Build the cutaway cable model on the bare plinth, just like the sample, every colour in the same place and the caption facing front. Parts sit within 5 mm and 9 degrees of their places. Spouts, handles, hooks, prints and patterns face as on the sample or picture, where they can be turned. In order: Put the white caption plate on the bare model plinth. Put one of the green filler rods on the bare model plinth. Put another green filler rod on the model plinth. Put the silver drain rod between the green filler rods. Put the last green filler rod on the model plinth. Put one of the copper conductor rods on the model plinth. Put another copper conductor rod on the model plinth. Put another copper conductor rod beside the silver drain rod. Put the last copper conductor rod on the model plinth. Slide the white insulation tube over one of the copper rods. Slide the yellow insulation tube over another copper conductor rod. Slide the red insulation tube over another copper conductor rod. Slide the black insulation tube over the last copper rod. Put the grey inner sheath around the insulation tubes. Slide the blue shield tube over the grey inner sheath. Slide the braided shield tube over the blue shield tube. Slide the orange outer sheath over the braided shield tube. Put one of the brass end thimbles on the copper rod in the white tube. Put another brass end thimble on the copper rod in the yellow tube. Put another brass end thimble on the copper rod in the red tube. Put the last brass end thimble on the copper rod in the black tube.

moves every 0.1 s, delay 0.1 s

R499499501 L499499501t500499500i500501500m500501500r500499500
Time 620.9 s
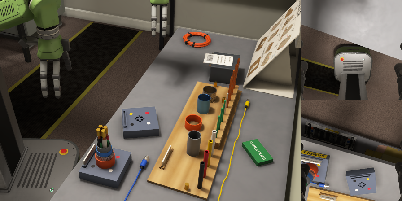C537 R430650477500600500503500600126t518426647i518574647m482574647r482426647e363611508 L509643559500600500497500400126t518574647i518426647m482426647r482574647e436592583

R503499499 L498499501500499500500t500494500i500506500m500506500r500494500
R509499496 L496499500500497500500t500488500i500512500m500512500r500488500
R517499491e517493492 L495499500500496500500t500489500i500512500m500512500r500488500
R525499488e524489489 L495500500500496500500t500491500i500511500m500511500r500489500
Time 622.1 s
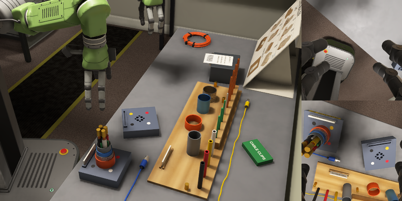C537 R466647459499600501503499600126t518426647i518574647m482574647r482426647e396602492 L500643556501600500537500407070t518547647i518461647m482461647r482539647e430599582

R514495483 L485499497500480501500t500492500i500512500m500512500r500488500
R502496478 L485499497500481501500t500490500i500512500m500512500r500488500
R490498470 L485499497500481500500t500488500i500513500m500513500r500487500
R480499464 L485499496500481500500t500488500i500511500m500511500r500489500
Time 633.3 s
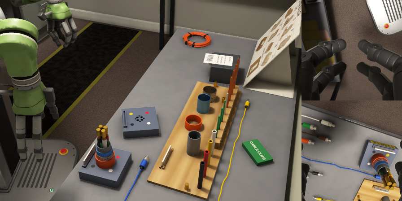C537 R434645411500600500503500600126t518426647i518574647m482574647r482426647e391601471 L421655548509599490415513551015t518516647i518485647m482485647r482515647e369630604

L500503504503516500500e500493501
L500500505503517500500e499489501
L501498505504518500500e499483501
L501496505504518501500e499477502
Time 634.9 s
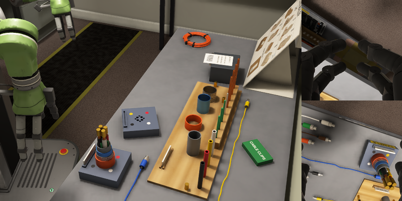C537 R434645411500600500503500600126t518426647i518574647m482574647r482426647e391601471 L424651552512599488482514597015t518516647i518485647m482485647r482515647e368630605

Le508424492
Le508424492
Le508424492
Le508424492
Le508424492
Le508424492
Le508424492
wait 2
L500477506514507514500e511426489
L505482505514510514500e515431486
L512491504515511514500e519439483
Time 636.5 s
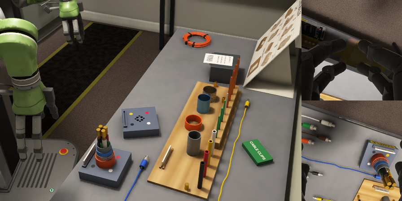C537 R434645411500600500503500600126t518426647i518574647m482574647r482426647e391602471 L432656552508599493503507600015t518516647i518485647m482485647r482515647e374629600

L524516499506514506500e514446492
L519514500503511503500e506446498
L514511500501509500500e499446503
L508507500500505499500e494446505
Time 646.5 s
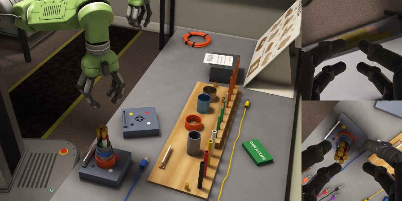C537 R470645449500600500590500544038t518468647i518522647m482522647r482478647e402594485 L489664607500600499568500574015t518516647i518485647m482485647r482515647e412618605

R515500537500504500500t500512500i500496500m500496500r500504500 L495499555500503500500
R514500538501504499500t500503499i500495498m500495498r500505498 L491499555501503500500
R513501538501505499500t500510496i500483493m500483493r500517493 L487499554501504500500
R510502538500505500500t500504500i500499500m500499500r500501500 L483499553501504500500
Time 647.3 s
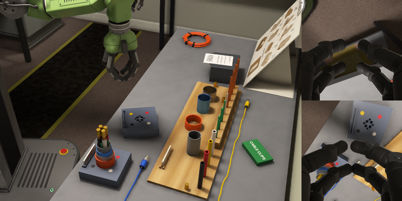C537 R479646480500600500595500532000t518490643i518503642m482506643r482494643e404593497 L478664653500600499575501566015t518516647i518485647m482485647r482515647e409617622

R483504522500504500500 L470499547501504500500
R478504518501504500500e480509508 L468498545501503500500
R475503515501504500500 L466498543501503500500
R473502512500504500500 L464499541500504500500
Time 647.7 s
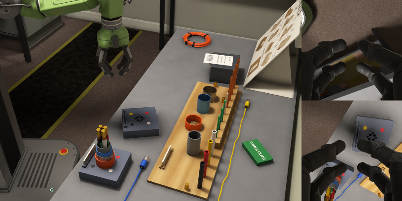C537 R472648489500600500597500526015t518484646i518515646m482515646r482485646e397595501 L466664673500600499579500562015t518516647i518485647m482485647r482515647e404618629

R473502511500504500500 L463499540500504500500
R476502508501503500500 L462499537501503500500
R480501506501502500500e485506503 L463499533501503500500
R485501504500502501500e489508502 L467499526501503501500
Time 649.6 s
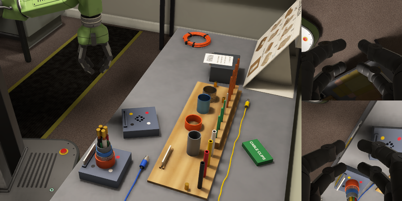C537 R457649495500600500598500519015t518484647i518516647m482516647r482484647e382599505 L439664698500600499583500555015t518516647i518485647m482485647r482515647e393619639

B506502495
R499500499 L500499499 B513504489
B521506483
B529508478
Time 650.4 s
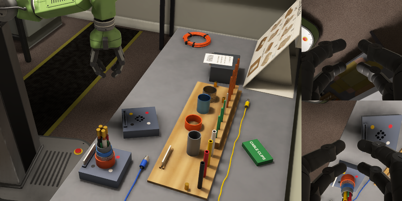C537 R468649489500600500600500510015t518484647i518516647m482516647r482484647e394599505 L469664693500600499588500547015t518516647i518485647m482485647r482515647e418619638

B555514457
B557514455
B559515454
B560516453
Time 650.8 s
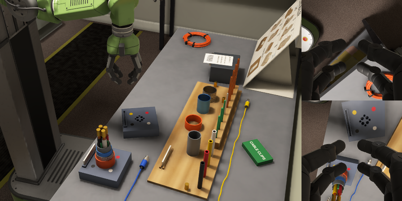C537 R483649478500600500600500496015t518484647i518516647m482516647r482484647e410599505 L513664680500600499594500534015t518516647i518485647m482485647r482515647e450619633

B560516453
B559515454
B558515455
B555514457
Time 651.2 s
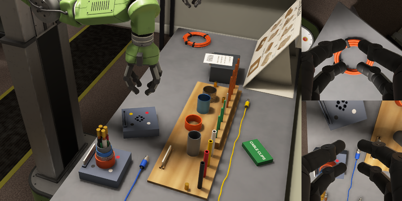C537 R495649467500600500599500484015t518484647i518516647m482516647r482484647e428599502 L549665664500600499597500523015t518516647i518485647m482485647r482515647e485619624

B551513460
B546512464
B541512468
R497499500500500499500 B535510472
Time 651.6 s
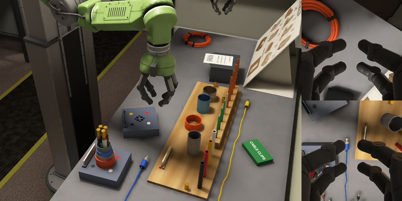C537 R507650453500600500596500471015t518484647i518516647m482516647r482484647e442599497 L586665641500600499600501510015t518516647i518485647m482485647r482515647e514619611

B528508477
B521506483
R497499500 B515505489
B508502494
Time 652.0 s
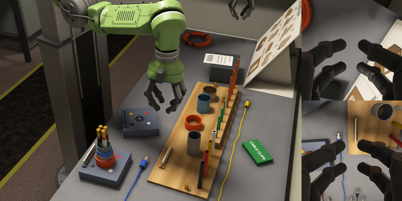C537 R511650447500600500594500465015t518484647i518516647m482516647r482484647e450599494 L601665630499600499600501504015t518516647i518485647m482485647r482515647e530619603

hold
hold
hold
hold
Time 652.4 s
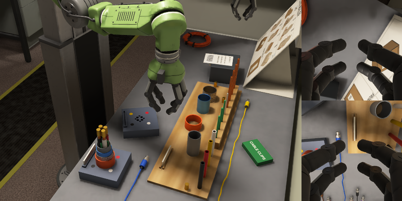C537 R512649445500600500593500464015t518484647i518516647m482516647r482484647e452599494 L603664628500600499600500503015t518516647i518485647m482485647r482515647e533619601

hold
R501507499
R500515499
R500525498
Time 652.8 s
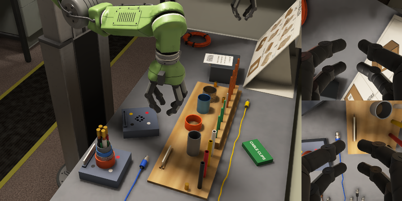C537 R512651445500600500593500464015t518484647i518516647m482516647r482484647e452600493 L603664628500600499600500503015t518516647i518485647m482485647r482515647e533619601

R500534498500500500500
R500543497
R501548497
R501548497
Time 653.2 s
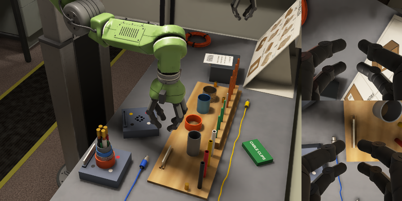C537 R512664445500600500593500464015t518484647i518516647m482516647r482484647e453605493 L603664628500600499600500503015t518516647i518485647m482485647r482515647e533619601

R502543498
R501535499
R500525499
R499516499
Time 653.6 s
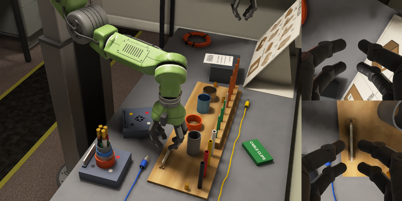C537 R514682444499600500593501464015t518484647i518516647m482516647r482484647e454611492 L603664627500600499600500503015t518516647i518485647m482485647r482515647e533619601

R499508499
R499503500500501500500
R499501500
hold
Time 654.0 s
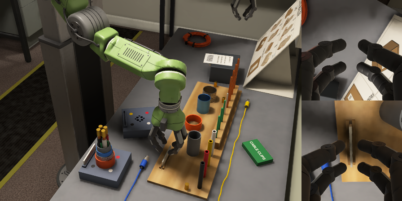C537 R514687444499600500593501464015t518484647i518516647m482516647r482484647e455612491 L603664628500600499600500503015t518516647i518485647m482485647r482515647e533619601

hold
R498503500500500499500
R498507500
R498510500
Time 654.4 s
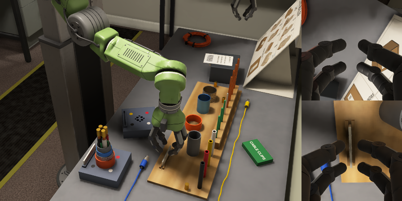C537 R514688444500600500593500464015t518484647i518516647m482516647r482484647e455612491 L603664628500600499600500503015t518516647i518485647m482485647r482515647e533619601

R498511499
R498512500
R499511500
R499508500
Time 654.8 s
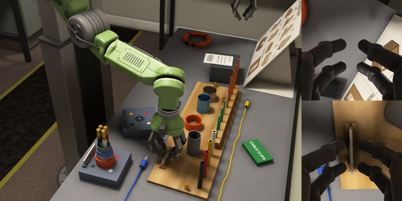C537 R514693443500600500593500464015t518484647i518516647m482516647r482484647e455613491 L603664628500600499600500503015t518516647i518485647m482485647r482515647e533619601

R499506500
hold
hold
hold
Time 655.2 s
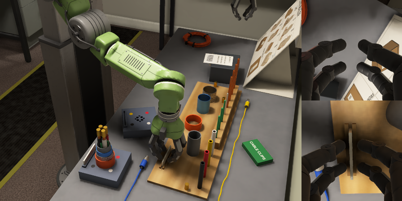C537 R514695444500600500593500464015t518484647i518516647m482516647r482484647e455614491 L603664628500600499600500503015t518516647i518485647m482485647r482515647e533619601

hold
Rt500503500i500497500m500497500r500503500
Rt500505500i500495500m500495500r500505500
Rt500505500
Rt500505500i500495500m500495500r500505500
Rt500505500i500495500m500495500r500505500
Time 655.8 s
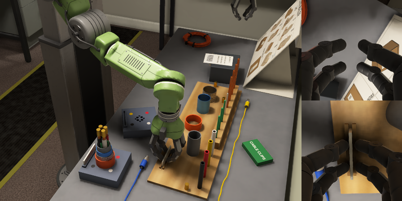C537 R514695444500600500593500464006t518489647i518512647m482512647r482488647e455614491 L603664628500600499600500503015t518516647i518485647m482485647r482515647e533619601

Rt500505500i500495500m500495500r500505500
Rt500501500i500495500m500495500r500505500
R499497499t500503498i500496498m500496498r500504498
R498492500t500505497i500493496m500493496r500507496
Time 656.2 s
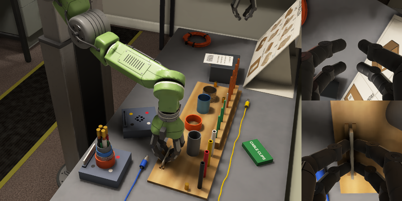C537 R514695444500600500593500464001t518492647i518509647m482509647r482491647e455614491 L603664628500600499600500503015t518516647i518485647m482485647r482515647e533619601

R498484503500499500500
R497479508500498500500
R493478518500495500500
R489480529500492500500m500494498r500506498
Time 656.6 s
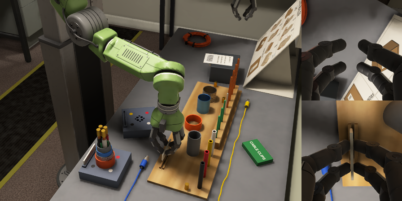C537 R513688446500600500594500466000t518492646i518508646m482508646r482492646e454613492 L603664627500600499600500503015t518516647i518485647m482485647r482515647e533619601

R483483539500489500500
R478486545501487500500
R471492546501486500500
R465497543501486500500e458497524
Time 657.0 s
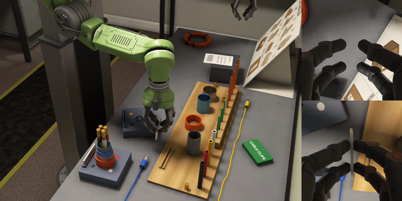C537 R506681463501600500598499482000t518492646i518508646m482508646r482492646e442611502 L603664628500600499600500503015t518516647i518485647m482485647r482515647e533619601

R460501538501486500500e455497523
R457501533501487501500e455500522 Le501500500
R458501526500488501500e459502520 Le500498500
R463502520500489500500e464501518
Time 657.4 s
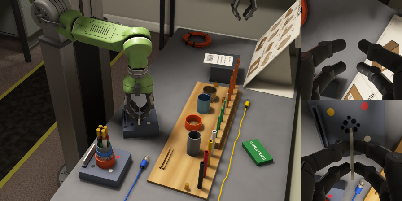C537 R492681476501600500600499499000t518492646i518508646m482508646r482492647e423610512 L603664628500600499600500503015t518516647i518485647m482485647r482515647e533619601

R472506513501492500500e475503514 Le500501500
R481510507501495501500e485506509 Le500500500
R489509503e493505505
R495506501e497504502 Le500500500
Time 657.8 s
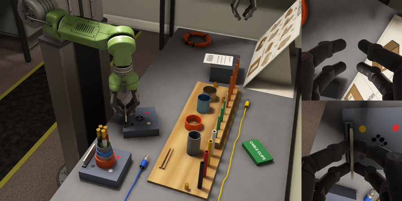C537 R479684483500600500599500512000t518492646i518508646m482508646r482492647e412611518 L603664628500600499600500503015t518516647i518485647m482485647r482515647e533619601

Re499502501
hold
hold
R499502500500499500500
R499504500e499505500 Le500499500
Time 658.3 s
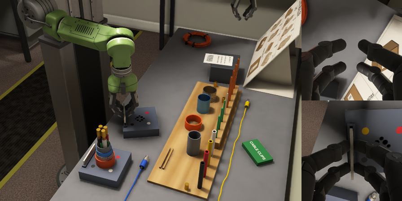C537 R479685483500600500599500511000t518492646i518508646m482508646r482492647e411612519 L603664628500600499600500503015t518516647i518485647m482485647r482515647e533619601

R499505500e499506500
R499504500e499504500
R499504500e500503500
R499504499
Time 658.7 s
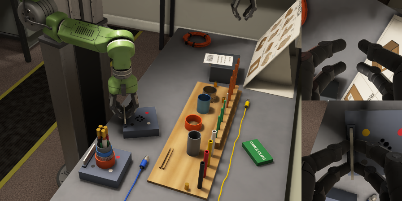C537 R479686483500600500599500512000t518492646i518508646m482508646r482492647e411614518 L603664628500600499600500503015t518516647i518485647m482485647r482515647e533619601

R499504499
R499503500
R499503500
R499503500
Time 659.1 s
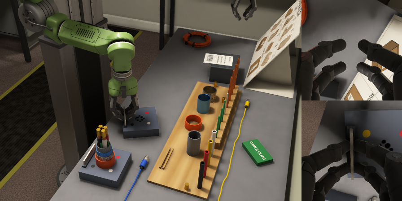C537 R479688483500600500599500512000t518492646i518508646m482508646r482492647e411615518 L603664628500600499600500503015t518516647i518485647m482485647r482515647e533620601

hold
R499501499
hold
hold
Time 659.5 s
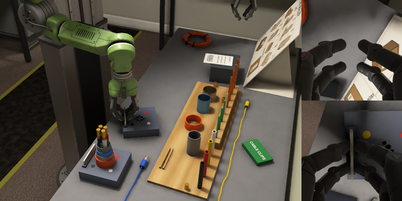C537 R479689483500600500599500512000t518492646i518508646m482508646r482492647e411615518 L603664628500600499600500503015t518516647i518485647m482485647r482515647e533620601

Rt500503499i500496499m500495498r500505498
Rt500501499i500499499m500498499r500502499
Rt500499500i500501500m500501500r500499500
Rt500499500i500501500m500501500
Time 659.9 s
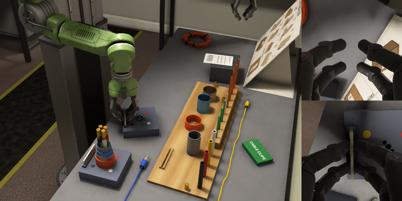C537 R479689483500600500599500512001t518492646i518509647m482508646r482492647e411615518 L603664628500600499600500503015t518516647i518485647m482485647r482515647e533620601

Rt500498500i500502500m500502500r500498500
Rt500497500i500502500m500503500r500497500
Rt500494500i500506500m500506500r500494500
Rt500494500m500506500r500494500
hold
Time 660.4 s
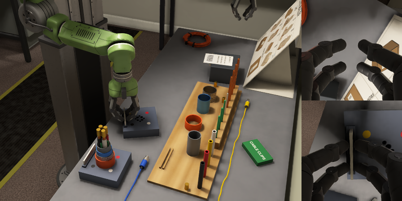C537 R479689483500600500599500512008t518488646i518512646m482512647r482488647e411615518 L603664628500600499600500503015t518516647i518485647m482485647r482515647e533620601

hold
Ri500501500
hold
R499499500
R499495500
R499490500
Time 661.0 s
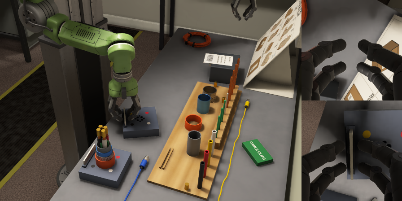C537 R479689483500600500599500512016t518484646i518516647m482516647r482484647e411615518 L603664628500600499600500503015t518516647i518485647m482485647r482515647e533620601

R501483499500499499500
R505478497
R514479494500497500500
R525482490500495500500
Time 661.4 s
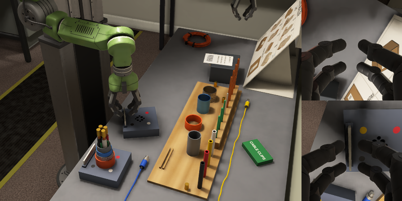C537 R480683483501600500599499513016t518484646i518516647m482516647r482484647e411613518 L603664628500600499600500503015t518516647i518485647m482485647r482515647e533620601

R536484486500493500500
R543486484500491500500
R547486483500490500500
R548486482500490500500
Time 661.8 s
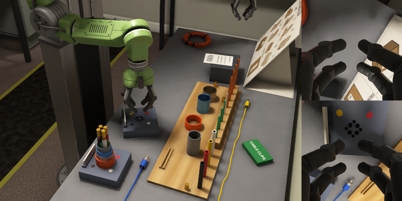C537 R494676478500600500597500523016t518484646i518516647m482516647r482484647e424616511 L603664628500600499600500503015t518516647i518485647m482485647r482515647e533620601

R548486483500491500500
R548486483500491500500
R547485483500490499500
R547485483500490499500e548496480 L498499500e500499500
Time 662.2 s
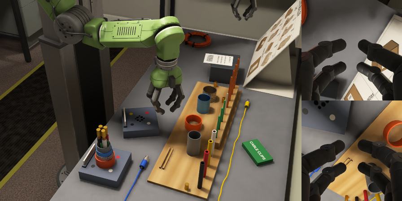C537 R512671472500600500594500535016t518484646i518516647m482516647r482484647e445616501 L603664627500600499600500503015t518516647i518485647m482485647r482515647e533620601

R547485483500491499500 Le499497500
R548485484500491499500
R546486484500491499500
R543487485500491499500
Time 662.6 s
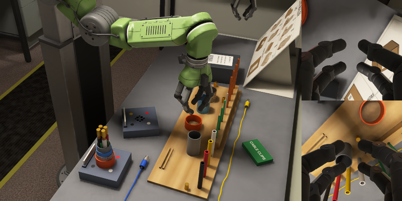C537 R533665465500600500588500547016t518484646i518516647m482516647r482484647e465612493 L603664628500600499600500503015t518516647i518485647m482485647r482515647e533619601

R538489487500492499500
R531493489499493499500
R521502492499495499500
R512509495
